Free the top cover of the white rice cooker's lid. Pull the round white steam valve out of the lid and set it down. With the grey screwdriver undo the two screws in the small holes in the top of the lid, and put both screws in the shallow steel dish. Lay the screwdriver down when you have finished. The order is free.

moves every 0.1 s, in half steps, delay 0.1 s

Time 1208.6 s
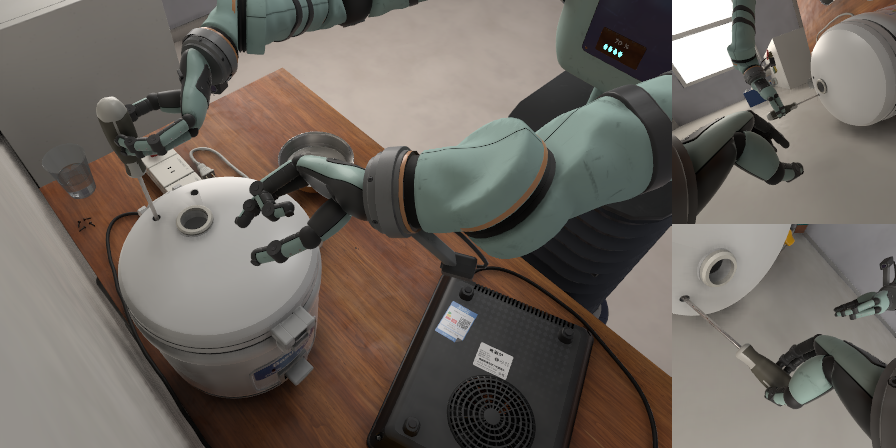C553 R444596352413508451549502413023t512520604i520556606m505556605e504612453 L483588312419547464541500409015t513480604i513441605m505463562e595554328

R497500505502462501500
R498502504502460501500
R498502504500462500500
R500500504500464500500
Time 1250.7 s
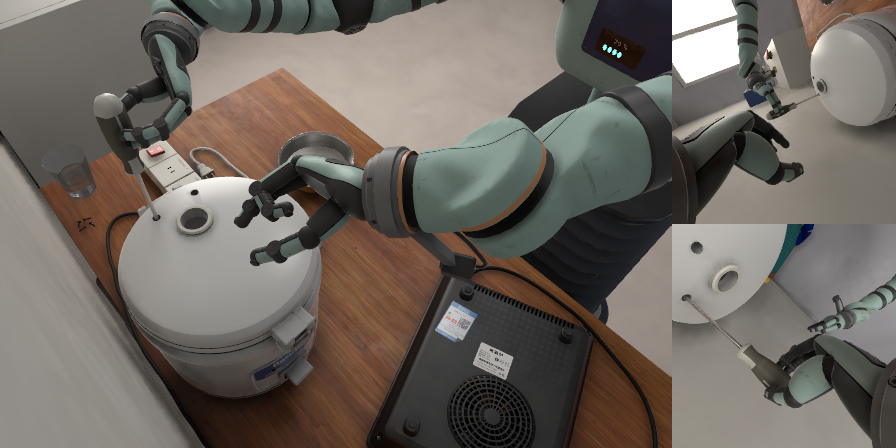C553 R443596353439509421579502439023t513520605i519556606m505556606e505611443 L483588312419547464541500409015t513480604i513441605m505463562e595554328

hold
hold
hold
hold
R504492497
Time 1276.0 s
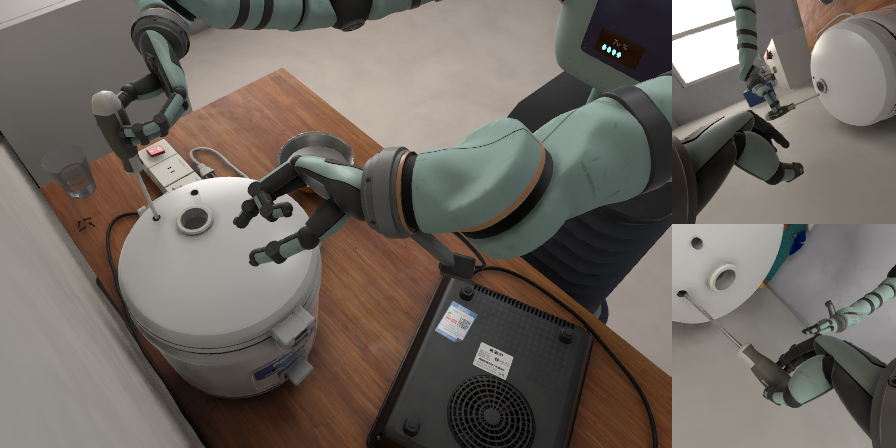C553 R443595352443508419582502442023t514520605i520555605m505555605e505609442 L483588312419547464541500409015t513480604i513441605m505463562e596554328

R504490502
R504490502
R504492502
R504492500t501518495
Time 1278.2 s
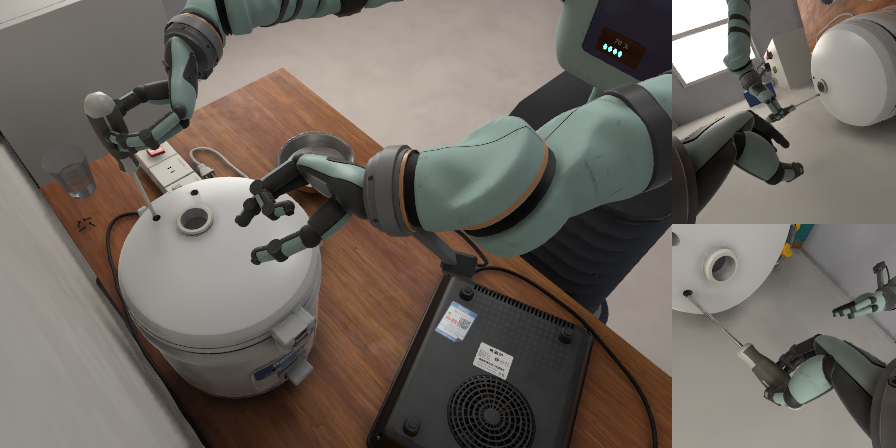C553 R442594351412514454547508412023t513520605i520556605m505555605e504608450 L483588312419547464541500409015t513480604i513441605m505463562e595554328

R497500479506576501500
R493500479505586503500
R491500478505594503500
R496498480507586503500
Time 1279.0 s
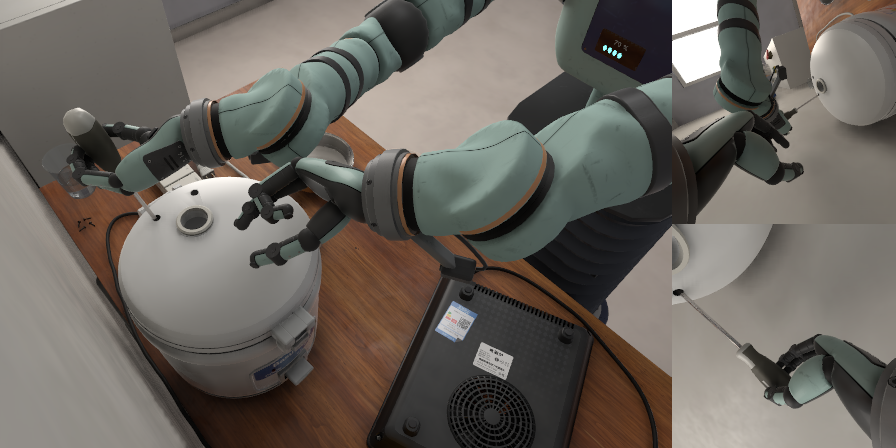C553 R438595346417511555447517417023t513520605i520555605m505555605e520601405 L483588312419547464541500409015t513480604i513441605m505463562e596554328

R502504505
R502506505
hold
hold
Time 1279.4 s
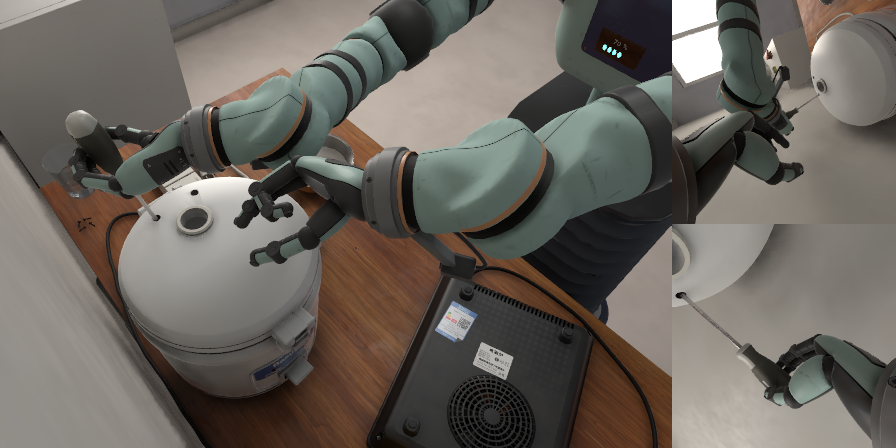C553 R438596346418511556446517417023t513520605i520555605m505555605e522599403 L483588312419547464541500409015t513480604i513441605m505463562e596554328

R505498503
R506498505499500502500
R509498509496498503500
R510500511495486502500
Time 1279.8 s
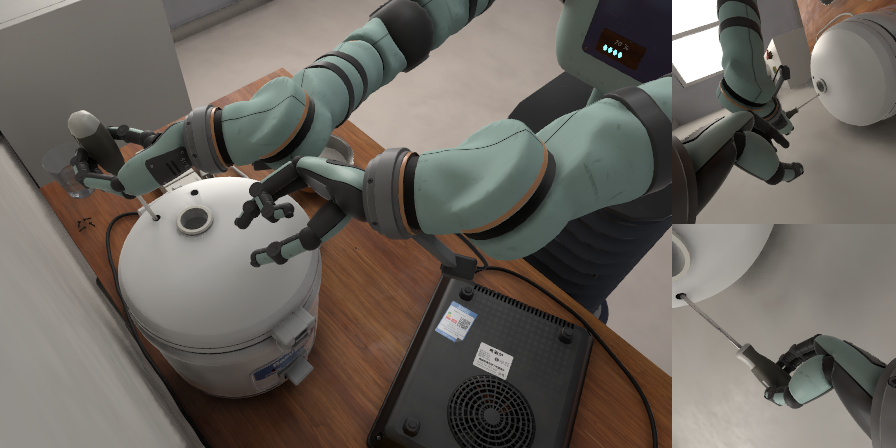C553 R439596346417511555446516417023t513520605i520555605m505555605e522600403 L483588312419547464541500409015t513480604i513441605m505463562e596554328

R511500514495472502500
R510500516495466502500
R510502516495464502500
R510502516496464503500
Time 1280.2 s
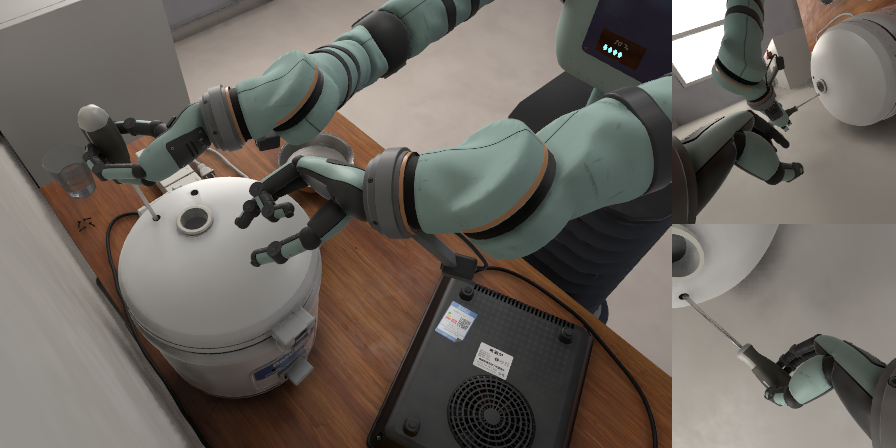C553 R440596348408512536465511407023t512520605i520556605m505555605e516611414 L483588312419547464541500409015t513480604i513441605m505463562e596554328

R508502515496464503500
R506504514496462503500
R509504513496462503500
R509504513497464501500
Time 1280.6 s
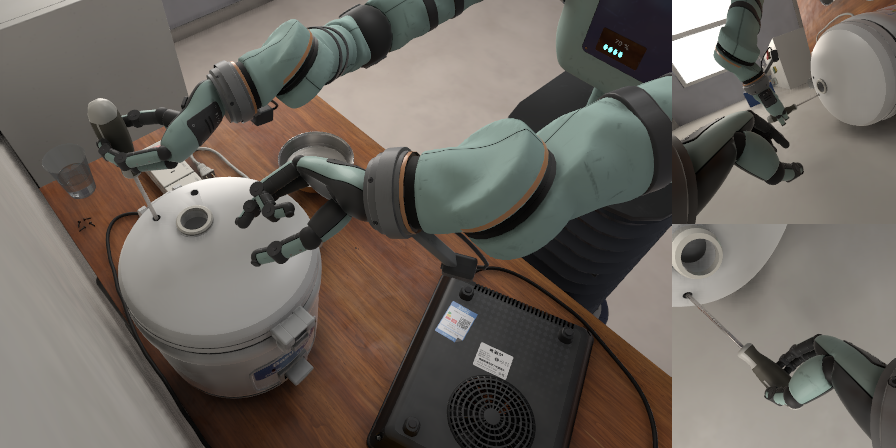C553 R442596350401510509492507401023t512520605i520556605m505555605e511617429 L483588312419547464541500409015t513480604i513441605m505463562e595554328

R506504514497462501500
R504504511499462502500
R500502509500462500500
R499504506501462498500
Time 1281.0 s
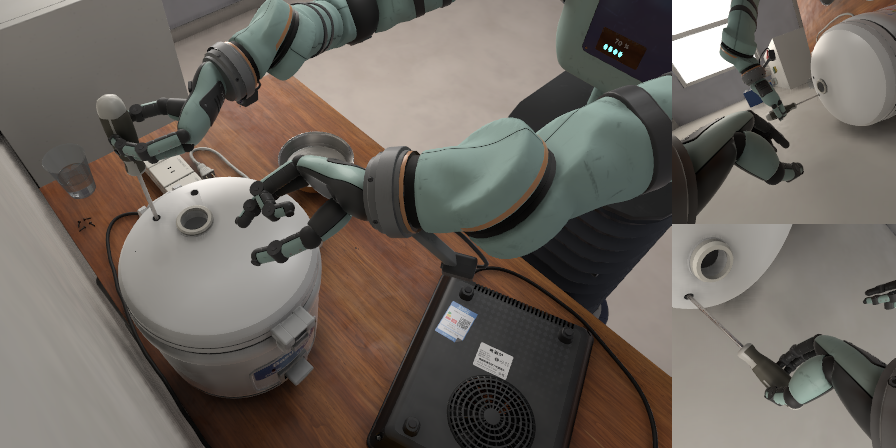C553 R444596351402508482519506402023t512520605i519556605m505555605e507617443 L483588312419547464541500409015t513480604i513441605m505463562e595554328

R499504506503462499500
R499504506503462499500
R498502508501462498500
R495502511501464498500
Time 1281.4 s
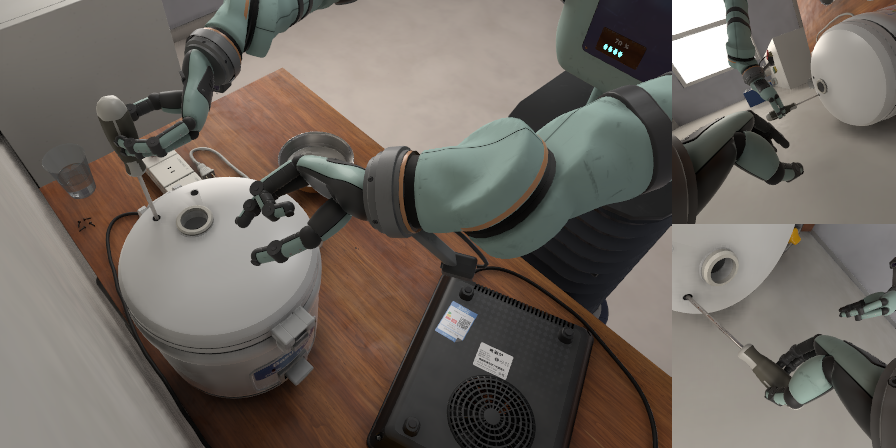C553 R444596351411508455546506411023t512520605i519556605m505556605e503605455 L483588312419547464541500409015t513480604i513441605m505463562e595554328

R492502512501466498500
R500502504501462498500
R500502504502460501500
R498502504502460501500
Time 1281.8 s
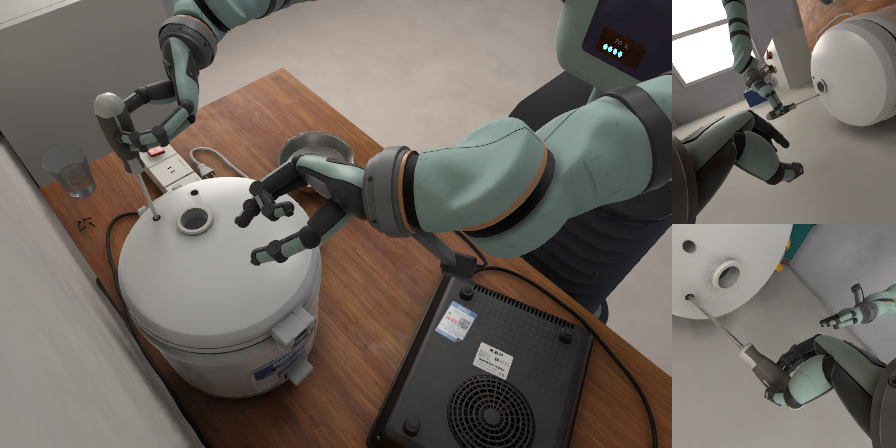C553 R443596352426509433568505427023t512520605i519556605m505556605e502603455 L483588312419547464541500409015t513480604i513441605m505463562e595554328

R498502504500464500500
R502500501500476500500
hold
hold
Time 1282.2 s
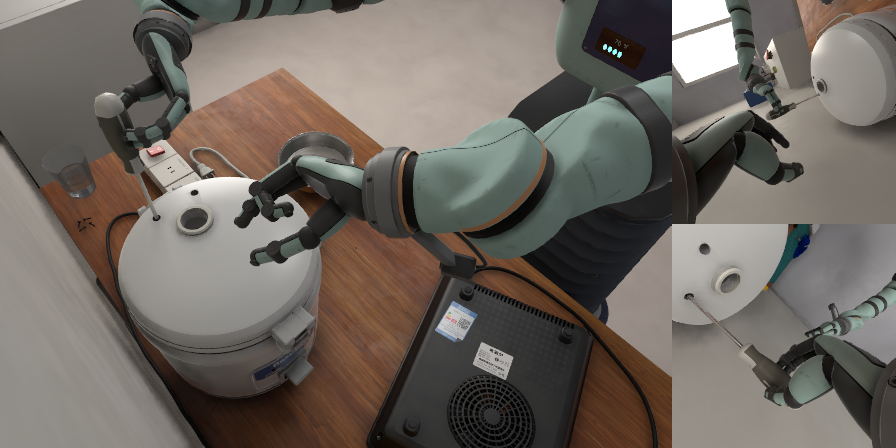C553 R443596353442509419582505443023t513520605i519556605m505556605e503604447 L483588312419547464541500409015t513480604i513441605m505463562e595554328

hold
R504500502
R502498501
R503494499
R504490500
R504486502
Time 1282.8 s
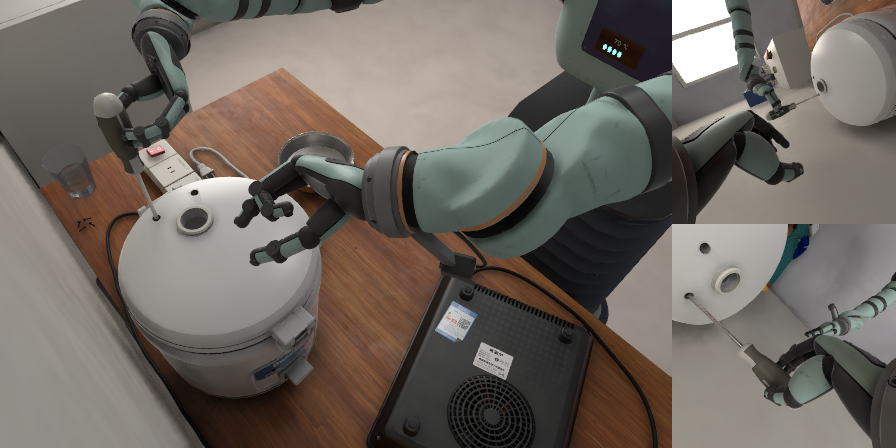C553 R443595352442509419582506443023t513520605i520556605m505556605e503604446 L483588312419547464541500409015t513480604i513441605m505463562e595554328

R504484500499500502500
R506488501
hold
hold
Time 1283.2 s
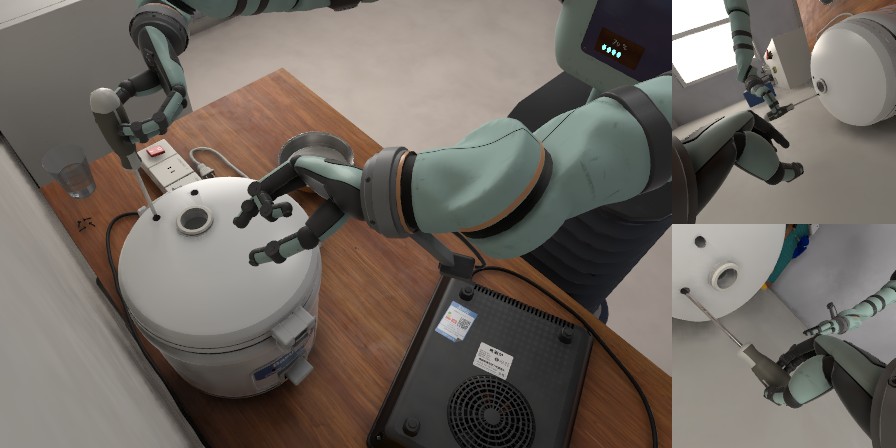C553 R443594353442509419582506443023t513520605i520556605m505555605e503603446 L483588312419547464541500409015t513480604i513441605m505463562e596554328

hold
R504500500
R505504498500504500500
R504502495503524499500
R504500491506544496500
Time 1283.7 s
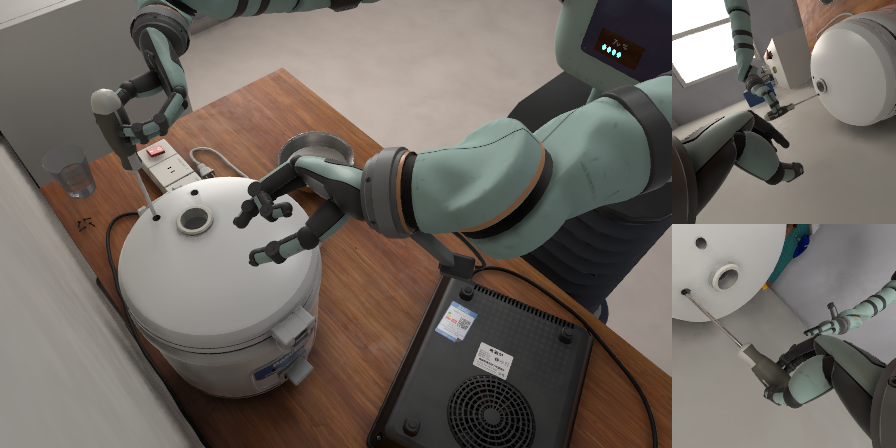C553 R443594352441509419581506442023t513520605i520556605m505555605e503604447 L483588312419547464541500409015t513480604i513441605m505463562e596554328

R504500491505544498500
R503500493503538499500
R502500492504534497500
R503502493505532498500
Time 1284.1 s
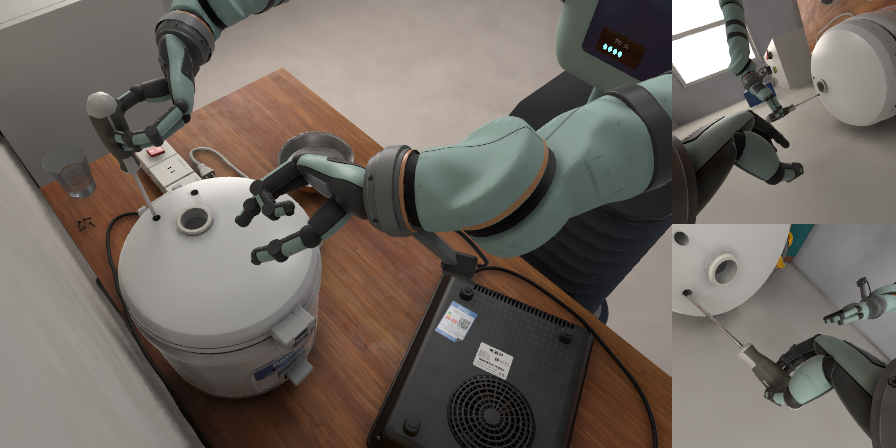C553 R442594351420512442559507420023t513520605i520556605m505555605e502599455 L483588312419547464541500409015t513480604i513441605m505463562e595554328

R506502492504532500500
R507502486504542500500e505556453
R497502483506566501500e515582409
R488500483506588501500
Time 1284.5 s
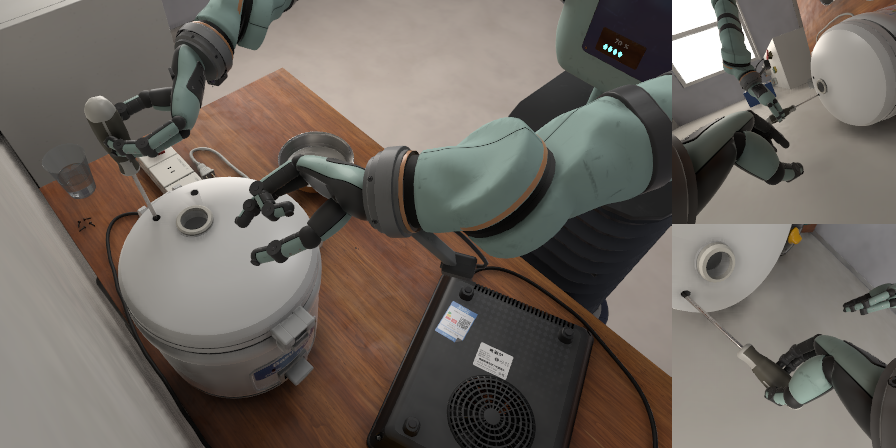C553 R442595349407514465537509407023t512520605i520556605m505555605e502597452 L483588312419547464541500409015t513480604i513441605m505463562e595554328

R487500480505596503500 L504498497
R493500479507592503500
R501496480507578503500i499491498
R504494487507560503500 L507494503
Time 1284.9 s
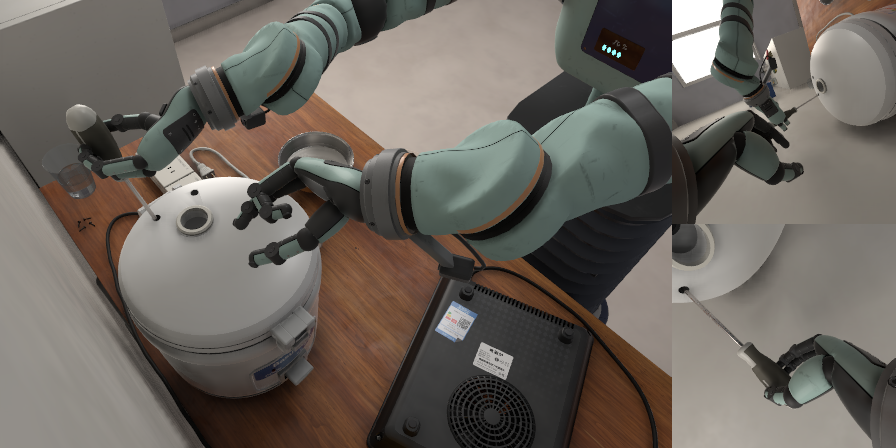C553 R438596347406514530472514405023t513520605i520556605m505556605e510604422 L482588312420547464541500409015t513480604i513441605m505463562e595554328

R506494496505534503500
R508496502
R505502504
R500506504
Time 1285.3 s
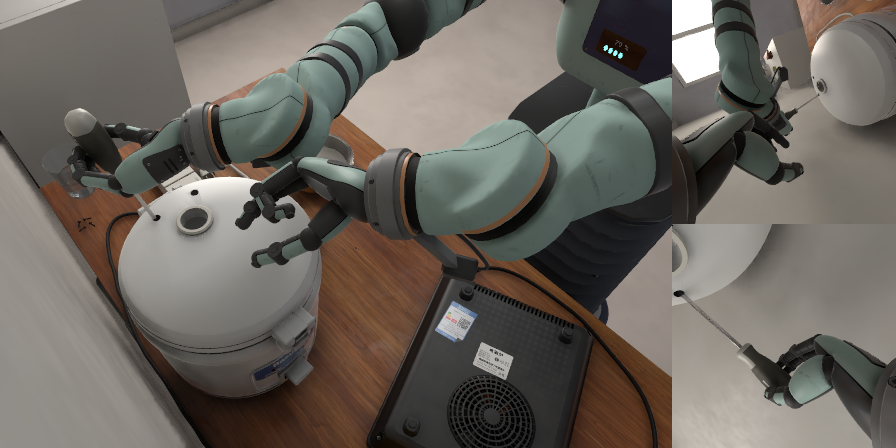C553 R438595346418511556446517417023t513520605i520556606m506556605e520595405 L483588312419547464541500409015t513480604i513441605m505463562e596554328

hold
hold
hold
R505498504
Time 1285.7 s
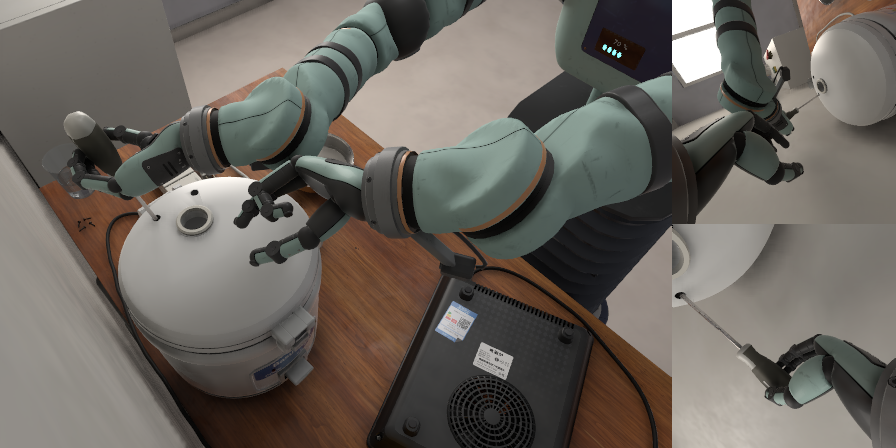C553 R438596346418511556446517417023t512520605i520556606m506556605e520596404 L483588312419547464541500409015t513480604i513441605m505463562e596554328

R505498504t504518495 L504498502
Re509506491
Re516516485
Re519516483
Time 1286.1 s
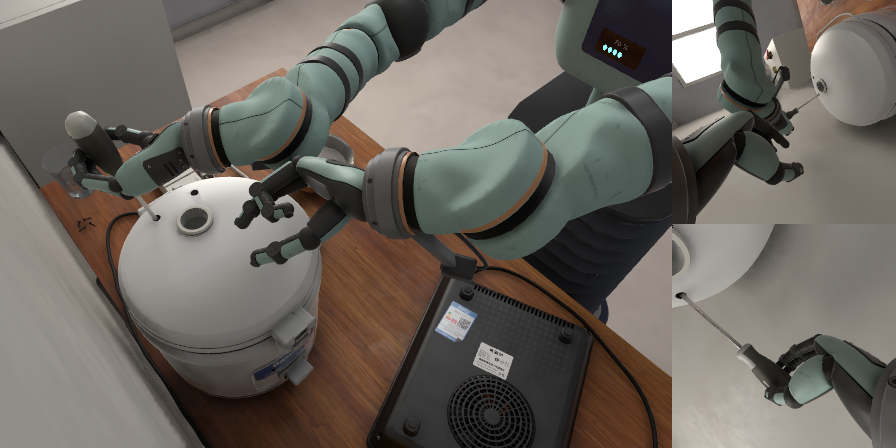C553 R438596346418511556446517417023t512520605i520556606m505556605e520596404 L483588312419547464541500409015t513480604i513441605m505463562e596554328

Re519514483
Re520512481
Re520508481
Re520504481
